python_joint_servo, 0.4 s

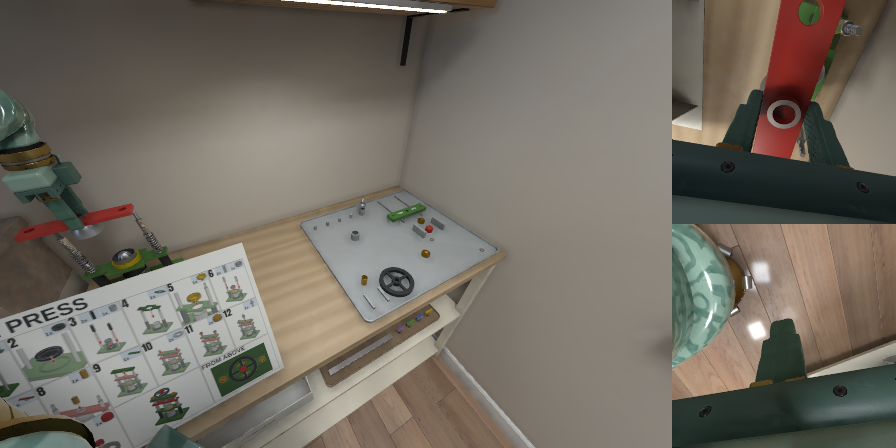R joints -8 13 -26 43 -2 -20 -3, 151 -289 466, 20 -5 -98, 66 -73 17, 0. L joints 89 92 -66 72 136 -136 -9, 316 683 1126, -1 0 -100, 63 77 -1, 39. Torso joints 366. Base. Head 20 38. Camera 137 31 1415, 74 27 -61, 34 -94 0
right.servo_j([-0.131, 0.234, -0.454, 0.755, -0.030, -0.343, -0.044])
right.gripper.move(0.000)
left.servo_j([1.557, 1.612, -1.157, 1.254, 2.367, -2.378, -0.162])
left.gripper.move(0.039)
torso.move(0.366)
base.move(0.000, 0.000, 0.000)
head.move(0.348, 0.662)

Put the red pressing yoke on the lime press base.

right.servo_j([-0.129, 0.234, -0.457, 0.752, -0.026, -0.342, -0.045])
left.servo_j([1.558, 1.611, -1.155, 1.255, 2.369, -2.384, -0.156])
left.gripper.move(0.000)
base.move(-0.007, 0.006, 0.000)
